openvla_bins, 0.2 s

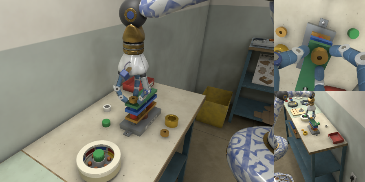R -11 20 605, -1 88 48, -73 -33 60, 38, tips 0 -27 147, 23 14 147, -24 14 147. Base. Camera 431, 0 -88 -47

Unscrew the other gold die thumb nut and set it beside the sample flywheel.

128 128 128 127 203 169 69 128 128 128 128 128 128 128 128 128 128 128 128
